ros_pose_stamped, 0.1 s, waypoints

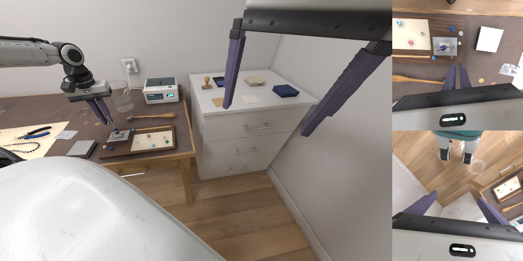R 369 51 309, 0 0 -100, 0 100 0, 128. L 292 611 86, 0 0 -100, -81 59 0, 11. Camera 139 46 451, 60 40 -69, 55 -83 0
right_pose: {position: {x: 0.3687, y: 0.0510, z: 0.3088}, orientation: {x: -0.001, y: -1.000, z: -0.001, w: 0.000}}
right_gripper: {position: 0.1280}
left_pose: {position: {x: 0.2923, y: 0.6111, z: 0.0856}, orientation: {x: -0.451, y: 0.892, z: 0.001, w: 0.003}}
left_gripper: {position: 0.0112}

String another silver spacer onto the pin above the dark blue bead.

right_pose: {position: {x: 0.3685, y: 0.0520, z: 0.3088}, orientation: {x: -0.005, y: -1.000, z: -0.001, w: 0.000}}
left_pose: {position: {x: 0.2888, y: 0.5840, z: 0.1615}, orientation: {x: -0.481, y: 0.877, z: 0.001, w: 0.000}}
left_gripper: {position: 0.0069}
